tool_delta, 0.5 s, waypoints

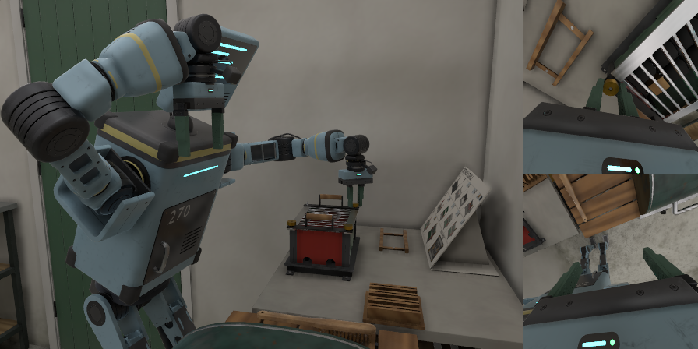R -118 90 823, 0 100 0, -41 0 -91, 110. L 325 372 1458, 0 100 0, -97 0 -23, 25. Base. Camera 532, 0 18 98, 100 2 0

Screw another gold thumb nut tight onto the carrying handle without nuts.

R500500500 L499500500500500618475
